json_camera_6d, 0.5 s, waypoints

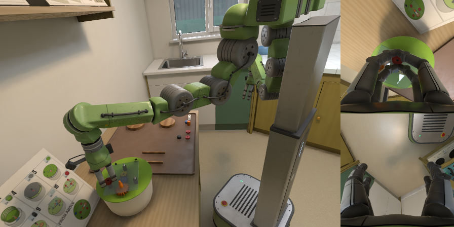R 604 -143 1357, 12 86 49, -71 42 -57, 126, tips 18 -74 147, 18 74 147, -18 74 147, -18 -74 147. L -219 233 635, 12 86 49, -54 -35 76, 0, tips 19 3 145, 18 -4 146, -18 -2 145, -18 5 146. Base. Camera 647, -12 -86 -49
{"right": {"position": [0.604, -0.143, 1.357], "rotation": [0.694, 0.280, -0.663, -0.710, 0.419, -0.567], "gripper": 0.126, "thumb": [0.018, -0.074, 0.147], "index": [0.018, 0.074, 0.147], "middle": [-0.018, 0.074, 0.147], "ring": [-0.018, -0.074, 0.147]}, "left": {"position": [-0.219, 0.233, 0.635], "rotation": [-0.831, 0.355, -0.428, -0.543, -0.355, 0.761], "gripper": 0.000, "thumb": [0.019, 0.003, 0.145], "index": [0.018, -0.004, 0.146], "middle": [-0.018, -0.002, 0.145], "ring": [-0.018, 0.005, 0.146]}, "base": [0.000, 0.000, 0.000]}

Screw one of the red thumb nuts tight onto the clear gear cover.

{"right": {"position": [0.604, -0.143, 1.357], "rotation": [0.695, 0.281, -0.662, -0.710, 0.418, -0.567], "gripper": 0.126, "thumb": [0.018, -0.074, 0.147], "index": [0.018, 0.074, 0.147], "middle": [-0.018, 0.074, 0.147], "ring": [-0.018, -0.074, 0.147]}, "left": {"position": [-0.220, 0.232, 0.634], "rotation": [-0.991, 0.071, 0.116, 0.065, -0.501, 0.863], "gripper": 0.014, "thumb": [0.019, 0.016, 0.147], "index": [0.018, -0.016, 0.147], "middle": [-0.018, -0.016, 0.147], "ring": [-0.018, 0.016, 0.147]}, "base": [0.000, 0.000, 0.000]}
